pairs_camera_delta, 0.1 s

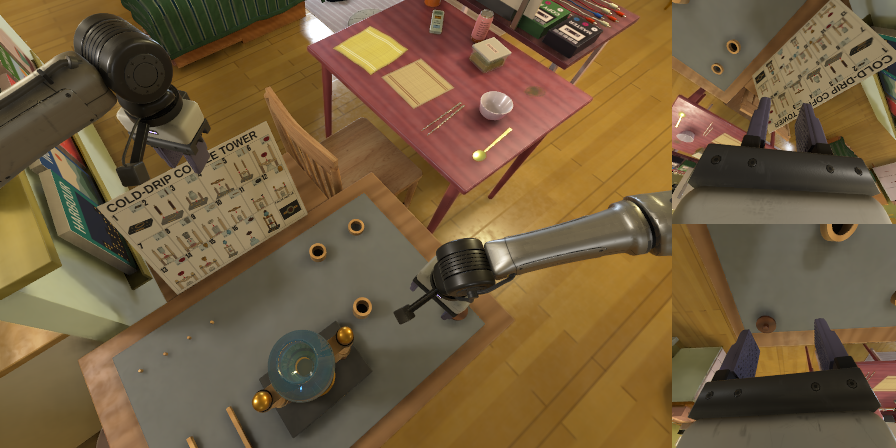R 196 145 664, -1 45 89, -70 -64 32, 69. L -236 -106 524, 0 45 89, -97 -23 11, 33. Base. Head -15 63. Camera 837, 0 -45 -89

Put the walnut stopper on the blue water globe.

R: position x=+40 y=+16 z=+45 rotation rx=+0.2 ry=+0.9 rz=+1.8 | L: position x=+0 y=+0 z=+0 | base forward=+0 left=+0 turn_left=+0.0 | head pan=+0.2 tilt=+0.0
